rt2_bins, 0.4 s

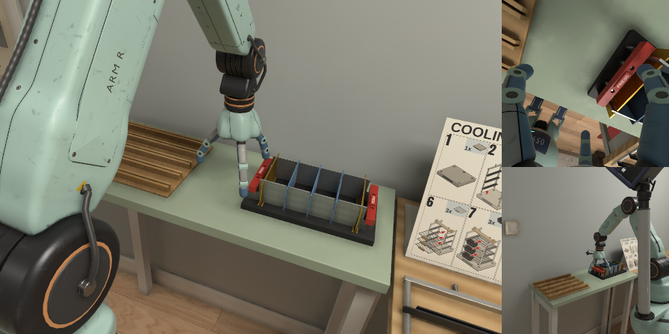R 437 -40 61, 0 -3 -100, 0 -100 3, 142, tips 0 -88 143, 76 44 143, -76 44 143. Base. Camera -199 -252 528, 79 22 -57, 32 -94 8

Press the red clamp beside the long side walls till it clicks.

0 107 128 116 132 128 129 0 128 128 128 128 128 128 128 128 128 128 128 128
